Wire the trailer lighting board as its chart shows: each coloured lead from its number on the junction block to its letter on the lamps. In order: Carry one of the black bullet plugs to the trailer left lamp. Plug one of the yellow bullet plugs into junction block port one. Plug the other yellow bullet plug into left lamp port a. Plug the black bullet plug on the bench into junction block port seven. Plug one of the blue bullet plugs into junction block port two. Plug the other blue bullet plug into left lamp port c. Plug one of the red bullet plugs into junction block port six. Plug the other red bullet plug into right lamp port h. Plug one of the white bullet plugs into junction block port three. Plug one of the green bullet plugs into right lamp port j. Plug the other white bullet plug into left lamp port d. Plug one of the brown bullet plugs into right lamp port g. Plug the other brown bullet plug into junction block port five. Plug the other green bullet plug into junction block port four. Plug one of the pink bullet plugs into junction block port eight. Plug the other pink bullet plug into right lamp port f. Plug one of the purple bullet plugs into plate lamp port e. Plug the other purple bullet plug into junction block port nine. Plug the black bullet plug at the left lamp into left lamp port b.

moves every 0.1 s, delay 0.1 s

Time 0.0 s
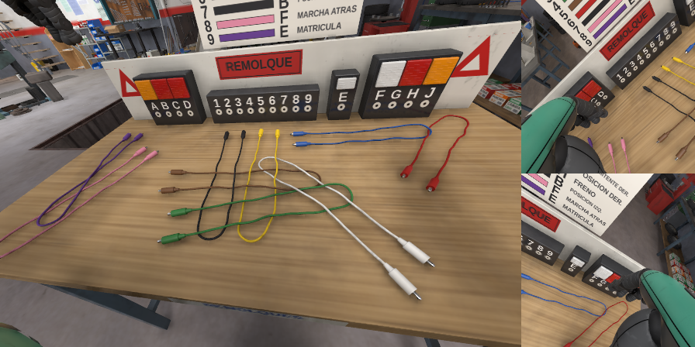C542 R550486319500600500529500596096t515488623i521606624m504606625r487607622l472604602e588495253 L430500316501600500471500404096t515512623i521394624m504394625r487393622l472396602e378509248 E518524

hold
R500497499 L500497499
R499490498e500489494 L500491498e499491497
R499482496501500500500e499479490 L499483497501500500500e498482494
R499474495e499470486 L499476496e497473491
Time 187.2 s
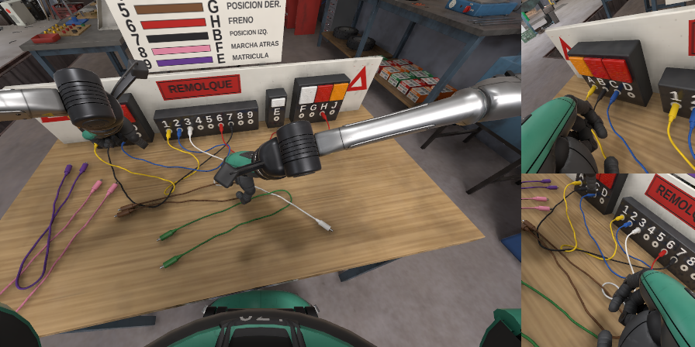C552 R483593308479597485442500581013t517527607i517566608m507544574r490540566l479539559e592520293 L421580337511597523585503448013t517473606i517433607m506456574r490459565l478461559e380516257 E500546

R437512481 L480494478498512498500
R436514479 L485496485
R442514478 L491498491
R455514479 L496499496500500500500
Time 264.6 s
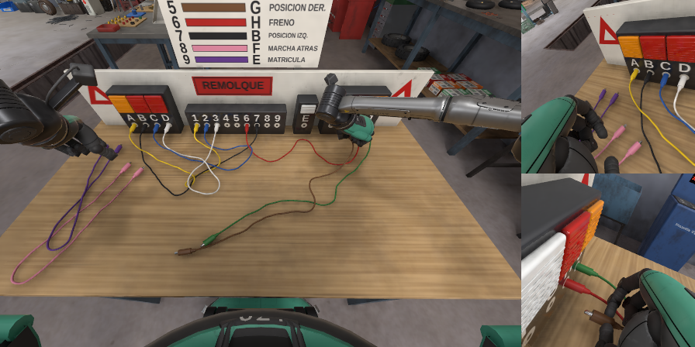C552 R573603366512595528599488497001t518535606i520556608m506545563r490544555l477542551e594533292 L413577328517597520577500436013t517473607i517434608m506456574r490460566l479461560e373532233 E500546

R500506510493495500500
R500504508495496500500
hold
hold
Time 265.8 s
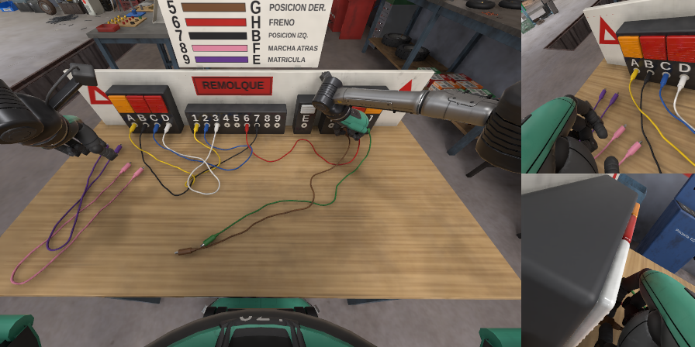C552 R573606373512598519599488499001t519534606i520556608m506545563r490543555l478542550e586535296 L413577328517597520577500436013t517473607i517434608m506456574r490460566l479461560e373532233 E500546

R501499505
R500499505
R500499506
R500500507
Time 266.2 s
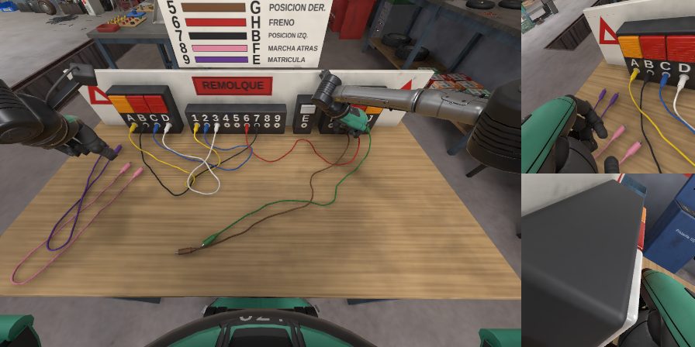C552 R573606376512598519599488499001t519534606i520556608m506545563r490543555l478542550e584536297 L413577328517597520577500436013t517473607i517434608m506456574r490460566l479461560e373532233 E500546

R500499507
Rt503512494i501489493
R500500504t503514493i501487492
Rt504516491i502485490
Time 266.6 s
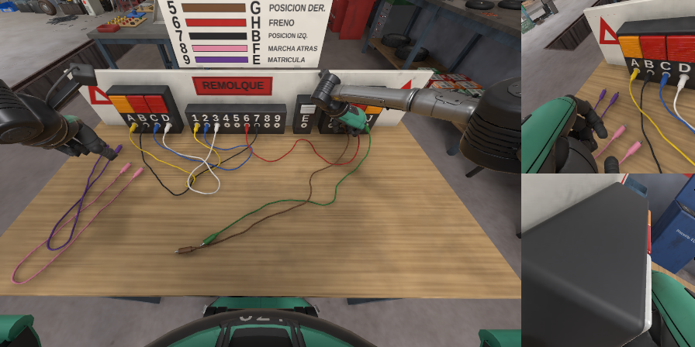C552 R573606378512597519599488499001t518534606i519556608m506545563r490543555l478542550e582536298 L413577328517596520577500436013t517473607i517434608m506456574r490460566l479461560e373532234 E500546

Rt504518490i504484489
Rt504520488i504482487
R501499503t504521487i504481486
R501499505
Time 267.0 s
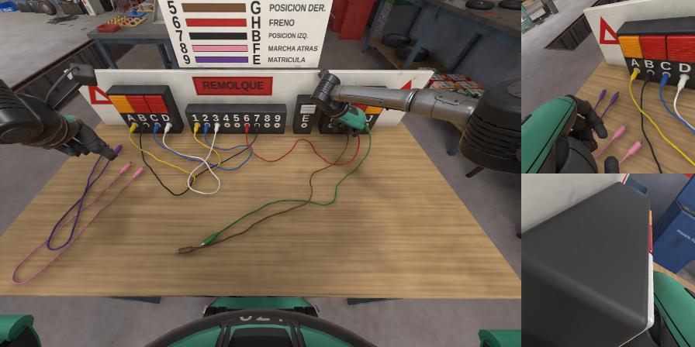C552 R573606378512597519599488499001t518535606i519556608m506545563r490543555l478542550e582536298 L413577328517596520577500436013t517473607i517434608m506456574r490460566l479461560e373532234 E500546

R502499508
R502499509
R503500508
R503500507
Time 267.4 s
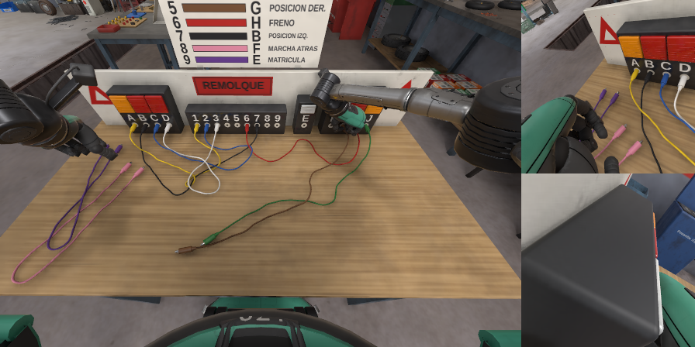C552 R573606379512598519599488500000t517535606i519556608m506545563r490543555l478542550e581537299 L413577328517596520577500436013t517473607i517434608m506456574r490460566l479461560e373532234 E500546

R502499507
R500499507
R499499508
hold
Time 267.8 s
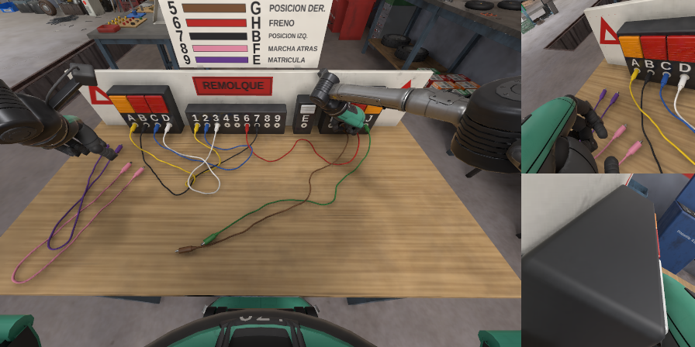C552 R573606380512597519599488499000t516535606i519556608m506545563r490543555l478542550e580537299 L413577328517596520577500436013t517473607i517434608m506456574r490460566l479461560e373532234 E500546

R500499508t504520488
R501499508
R502499508
hold
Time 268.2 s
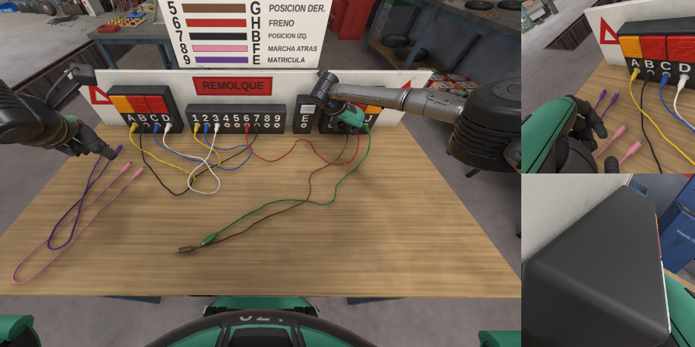C552 R573606380512597519599488499000t515535605i519556608m506545563r490543555l478542550e579537300 L413577328517596520577500436013t517473607i517434608m506456574r490460566l479461560e373532234 E500546

hold
R502500503 L505502498500492500500
R502500500t504515492i503485490 L511504493500483500500
R501500500t501505497i501494497 L519506487500473500500
R501499500t499500500i499500500 L523506482500465501500
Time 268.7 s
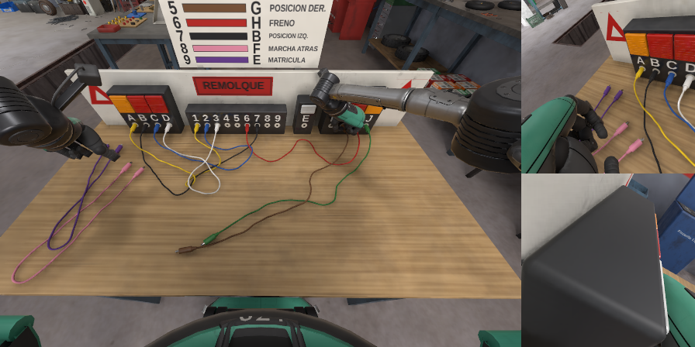C552 R573606380512597519599488499000t515535605i519556608m506545563r490543555l478542550e581537299 L415578327515596522583500445013t517473607i517434608m506456574r490460566l479461560e373532237 E500546

R501498500t499499500i499501500 L525507478500461501500
R501496499t500498500i500502500 L526508478500460501500e520494559
R500491496t500497500i500502499 L527509478499460500500e525479557
R499484492t500495500i500504499 L527507478499459500500e531467554
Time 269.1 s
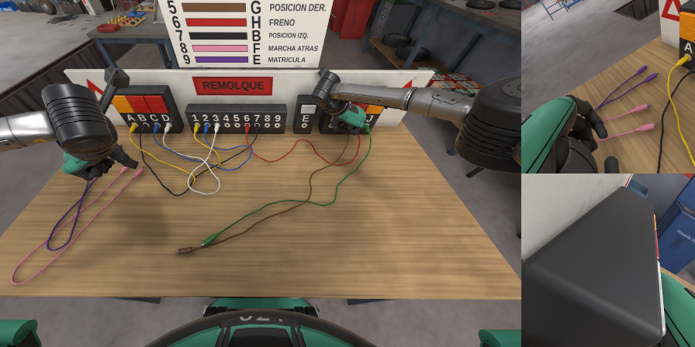C552 R573605379512597519599488499003t515534606i518558609m506545563r490543555l478542550e581536298 L423581318503596527600499491013t517473607i517433608m506456574r490460566l479461560e378530256 E500546

R500479485500498500500t500496500i499505500m500500502r500499502l500499501 L525506477500459501500e534467547
R502477478500496500500t501499500m500499506l501497503 L525508477500459501500
R508474466501489502500t502498500i499505500m500498507r500499505l500499504 L525509477499461501500
R512472455501483503500t502498500m500499507l501499503 L525509478499462500500
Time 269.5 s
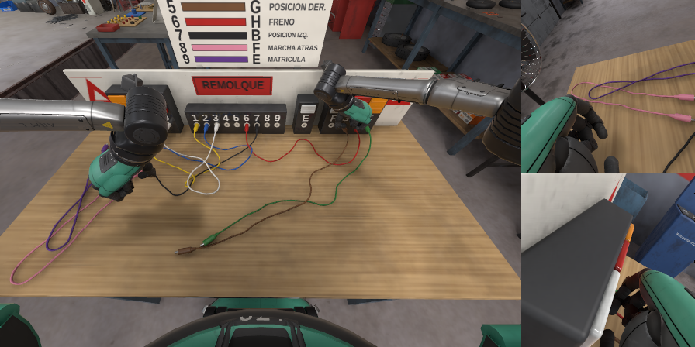C552 R573597372511597520599488503009t515529606i518563608m506544566r490542557l478540552e593529293 L434585308487596524586499551013t517473607i517433608m506456574r490460566l479461560e392521277 E500546

R517472445501477505500m500500506r500499507l501500506e540488472 L526509478499462500500e528471519
R520475440501473505500r500499505e566491430 L527510477500460499500e526471514
R523478437501469507500r500499504 L527510476501459500500
R524480437500469507500t501500500m500500501l500500502 L529514473499459499500
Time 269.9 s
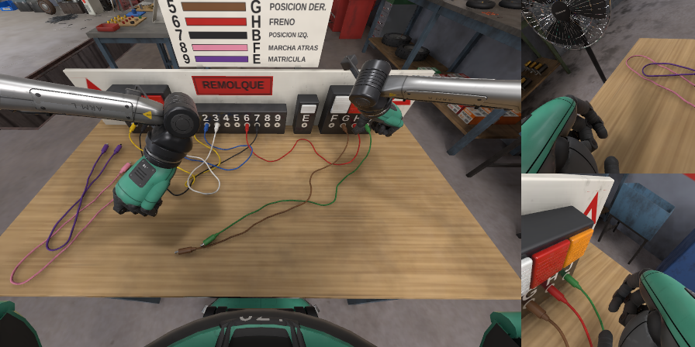C552 R580586351498597524594493534013t517527606i517566608m506543573r490541564l479539558e619525267 L444589299476596513548500588013t517473607i517433608m506456574r490460566l479461560e400515284 E500546

R518483447499474505500r500500501 L530515473500459499500
R514488458499481504500r500500501 L530517472500459499500
R510493471499488503500 L528519474500467499500
R507496481 L525519477500477499500
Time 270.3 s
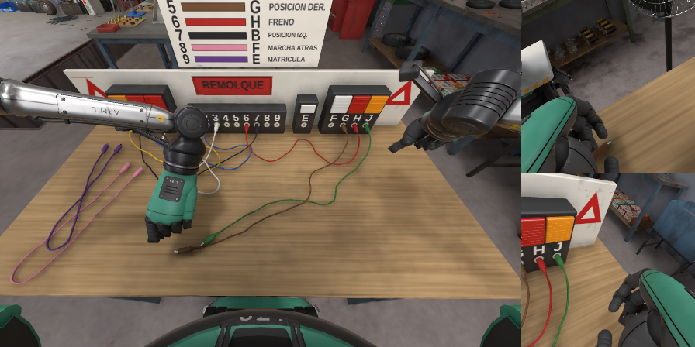C552 R586580333486597521579499561013t517527606i517567608m506543574r490540566l479539560e628530243 L454594290473596501502499600013t517473607i517433608m506456574r490460566l479461560e400518285 E500546

R504498491 L518517483500488499500
R502500497500500500500 L511514490
R500500500 L505509495
hold
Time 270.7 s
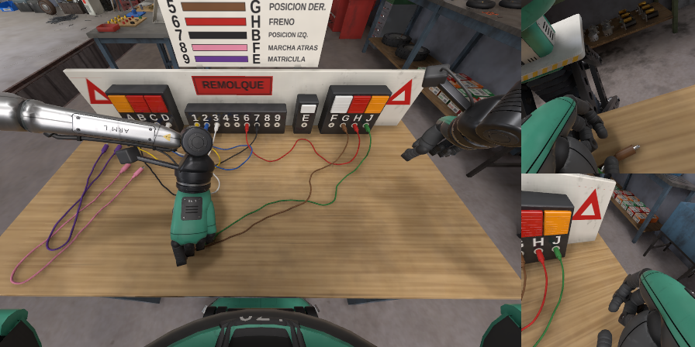C552 R588579328483597520576500564013t517527606i517567608m506543574r490540566l479539560e629533234 L462601282473596495481500598013t517473607i517433608m506456574r490460566l479461560e401522287 E500546

L500500499500500499500
hold
hold
L498513500
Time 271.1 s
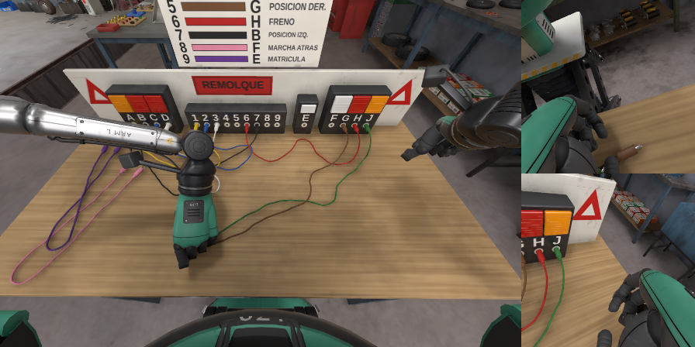C552 R588579328483597520576500565013t517527606i517567608m506543574r490540566l479539560e630533234 L462602282474597495481500598013t517473607i517433608m506456574r490460566l479461560e401523287 E500546

L495526499
L495529499
L497521500
L499513500
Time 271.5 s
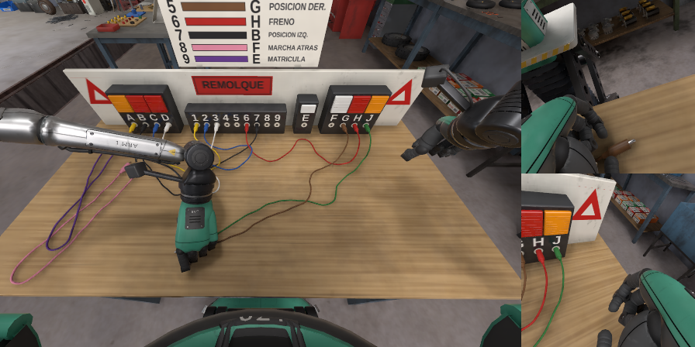C552 R588579328483597520576500564013t517527606i517567608m506543574r490540566l479539560e630533234 L461611282474597495481500598013t517473607i517433608m506456574r490460566l479461560e402527288 E500546

L500507499
L500503500
hold
hold
L499500500t500495500i501505500
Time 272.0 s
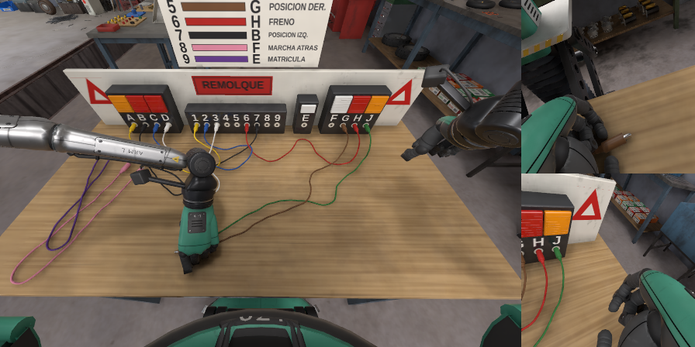C552 R588579328483597520576500564013t517527606i517567608m506543574r490540566l479539560e630533234 L461613282475597495481500598013t518472606i517434608m506456574r490460566l479461560e402528288 E500546

L498500500
Li501505500
Li500505500
Li500505500
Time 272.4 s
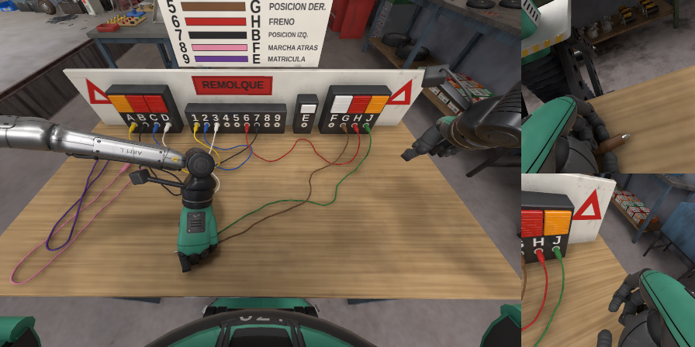C552 R588579328483597520576500564013t517527606i517567608m506543574r490540566l479539560e630533234 L460613282475597495481500598006t518468606i518438608m506456574r490460566l479461560e402528288 E500546

Lt500499500i500505500
L500498500t500497500i501505500
L500496500t500498499i501503498
L501492500t501489494i502510493m500500497r500499498l500500498
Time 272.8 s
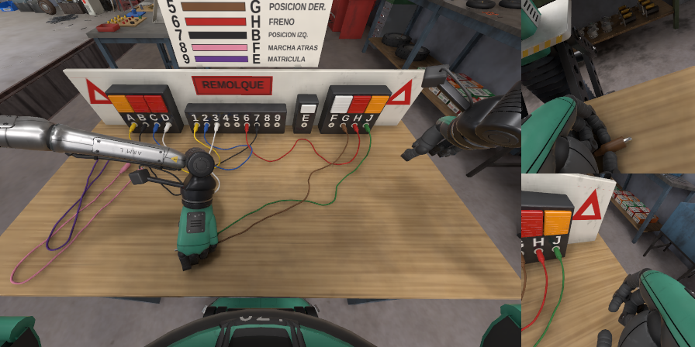C552 R588579328483597520576500564013t517527606i517567608m506543574r490540566l479539560e630533234 L460613282475597495481500598003t517467607i519443609m506456574r490460566l479461560e402528288 E500546

L502488500t502482488i503517487r500500497
L503483501t502484491i503514491m500500497l501500497
L503480501t501489495i502511495m500500497r500500497
L503478501t501492497i501509497m500500497r500500497l501499498
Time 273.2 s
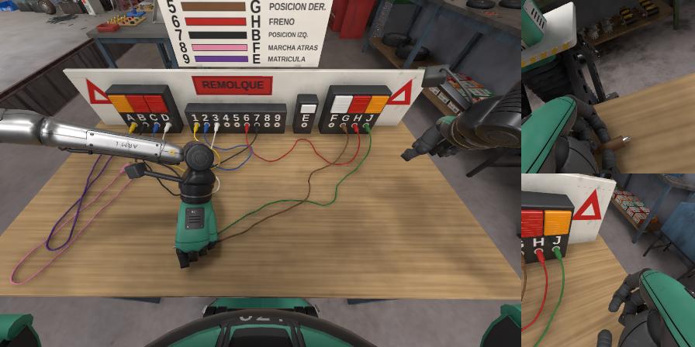C552 R588579328483597520576500564013t517527606i517567608m506543574r490540566l479539560e630533234 L461608282475597495481500598000t518465605i519444607m506456571r490460563l479461557e401526287 E500546

L503479500i502509496m500500497l500500498
L502486500t501491496m500500497r500500497l500500498
hold
L500499500m500500497r500499497l500499498
